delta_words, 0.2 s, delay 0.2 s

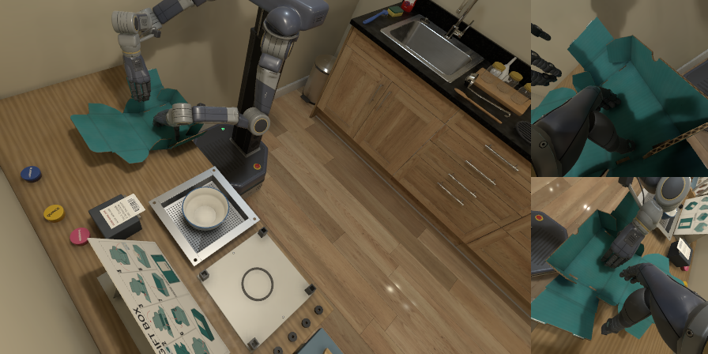R -314 871 942, -28 93 25, 57 37 -74, 96, tips 15 -10 123, 21 104 124, 4 105 125, -12 105 122, -28 104 103. L -190 1017 861, -1 100 0, 66 1 -75, 79, tips 15 1 124, 21 -93 125, 4 -94 125, -13 -95 122, -28 -96 107. Base. Camera 1814, 17 82 55, 98 -21 0

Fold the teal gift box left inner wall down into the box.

R left 12 down 22 away 1 tipaway 0 close 18t500513501i500487501m500491500r500491500l501495503 L right 1 down 7 tipaway 0 close 1t500499500i500500500m500500500r500500500l500500500 B500500500
